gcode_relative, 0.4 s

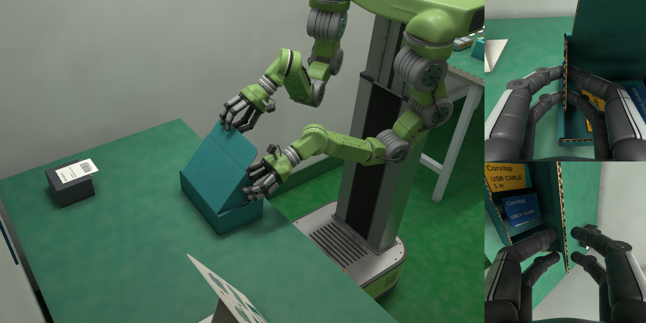R 570 -59 1040, 76 -8 -65, 64 -7 76, 14, tips 18 -15 146, 18 15 147, -18 15 146, -18 -15 146. L 617 100 925, 92 -6 -39, -8 -100 -3, 0, tips 19 5 144, 18 -7 145, -18 -7 145, -18 6 146. Base. Camera 1207 929 1830, -45 -65 -62, -83 56 1

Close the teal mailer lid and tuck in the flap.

T1 G91 G1 X0.5 Y0.1 Z-0.8 A0.0 B0.0 C0.0 S0.8
T1 M100 (thumb) 0.0 5.1 0.0
T1 M100 (index) 0.0 -5.7 0.1
T1 M100 (middle) 0.0 -5.7 0.1
T1 M100 (ring) 0.0 5.0 0.0
T2 G91 G1 X0.3 Y0.1 Z-0.2 A0.0 B0.0 C0.0 S0.2
T2 M100 (index) 0.0 0.0 1.0
